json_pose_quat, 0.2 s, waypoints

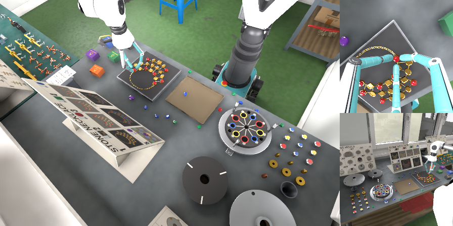R 515 -415 46, 0 -1 -100, -97 -26 0, 18, tips 0 -15 199, 13 8 199, -13 7 199. Base. Camera 898 60 668, -37 -29 -88, -51 86 -7
{"arm": {"position": [0.515, -0.415, 0.046], "rotation": [0.003, 0.794, -0.608, 0.001], "gripper": 0.018, "thumb": [0.000, -0.015, 0.199], "index": [0.013, 0.008, 0.199], "middle": [-0.013, 0.007, 0.199]}, "base": [0.000, 0.000, 0.000]}

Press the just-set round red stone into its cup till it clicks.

{"arm": {"position": [0.515, -0.415, 0.049]}}
